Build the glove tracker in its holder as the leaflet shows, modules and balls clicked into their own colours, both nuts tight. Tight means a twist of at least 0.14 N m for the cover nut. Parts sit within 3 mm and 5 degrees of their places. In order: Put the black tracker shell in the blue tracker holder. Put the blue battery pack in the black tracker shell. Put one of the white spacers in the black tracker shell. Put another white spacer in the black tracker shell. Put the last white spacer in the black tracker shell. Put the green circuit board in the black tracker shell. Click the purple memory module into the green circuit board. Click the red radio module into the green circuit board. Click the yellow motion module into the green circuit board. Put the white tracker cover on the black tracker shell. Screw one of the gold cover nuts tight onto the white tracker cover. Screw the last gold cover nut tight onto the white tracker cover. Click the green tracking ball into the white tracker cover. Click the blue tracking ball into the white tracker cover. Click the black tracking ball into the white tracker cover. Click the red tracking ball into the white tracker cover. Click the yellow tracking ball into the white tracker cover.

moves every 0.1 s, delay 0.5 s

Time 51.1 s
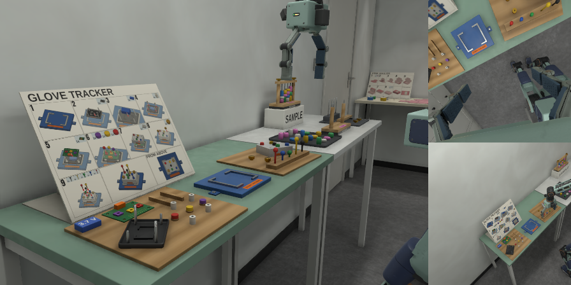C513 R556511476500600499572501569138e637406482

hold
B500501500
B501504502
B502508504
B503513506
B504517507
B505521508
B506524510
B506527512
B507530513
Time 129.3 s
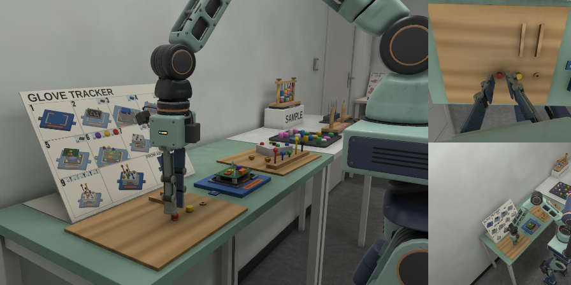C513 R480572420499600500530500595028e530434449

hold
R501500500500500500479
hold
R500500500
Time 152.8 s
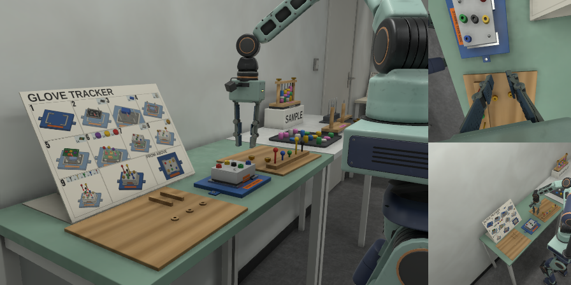C513 R525560520499600498410500543034e593436498

R499503502
R499502500
hold
hold
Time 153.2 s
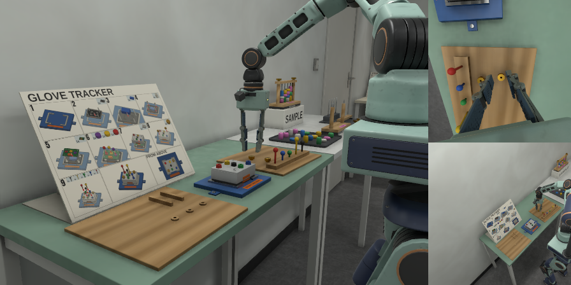C513 R532570538499600497407500536034e597449506

hold
R501504500
R501508500
R500510500
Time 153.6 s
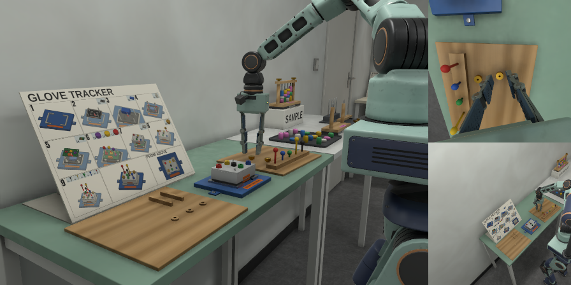C513 R532571539499600498407500535034e597451507

R500508500501500500500
R500505500
hold
hold
R500499500500500500476
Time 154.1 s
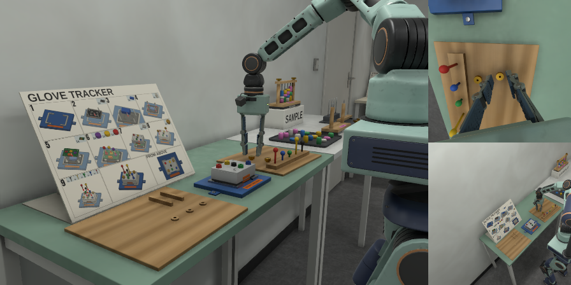C513 R532573539499600498407500535034e597452507

R500500500
hold
hold
hold
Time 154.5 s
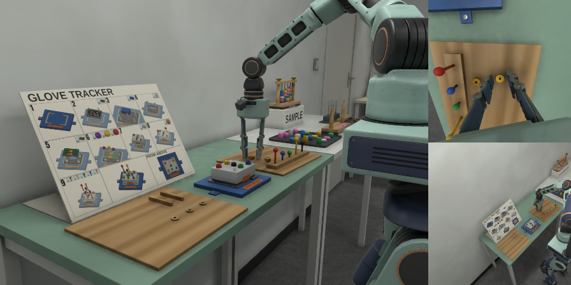C513 R532575539499600499406500535033e596453508

hold
hold
hold
R500496500
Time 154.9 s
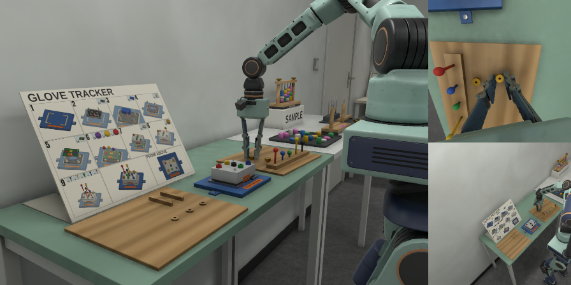C513 R532575539499600499406500535021e596453508

R499489499500499500500
R498476494500496499500
R496466486500491499500
R494465475500482500500e508479488
R491472465499475500500e508483489
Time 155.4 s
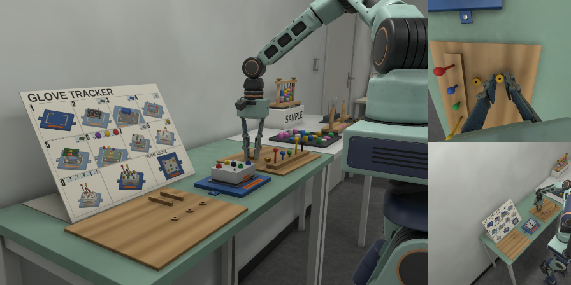C513 R532575539499600499406500535020e596453508

R489484459499471499500e502488492
R487494455499468499500
R487499455499468500500
R487501455499467500500
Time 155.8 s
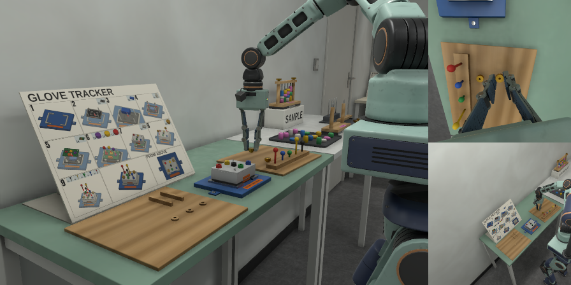C513 R531566537500600500404500529020e597446504

R487501455499468500500
R487500454499467499500e490502501
R487500455499468499500
R488500456499469500500
